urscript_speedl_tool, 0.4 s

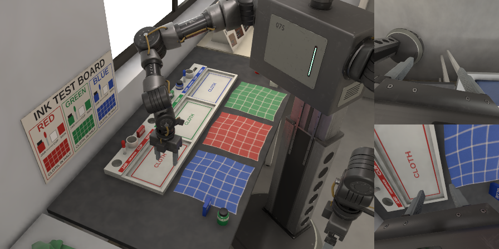R -76 973 938, 0 100 0, 91 0 -41, 61. L 394 853 530, 0 100 0, -58 0 -81, 110. Base. Camera 1075, 0 65 76, 100 0 0

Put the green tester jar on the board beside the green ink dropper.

speedl(in_tool([-0.072, 0.190, -0.005, -0.02, 0.01, 0.00]), a=5) # right
rq_move(120) # right
speedl(in_tool([0.000, 0.000, 0.000, 0.00, 0.00, 0.00]), a=5) # left
rq_move(0) # left
set_base([0.000, 0.000, 0.000])
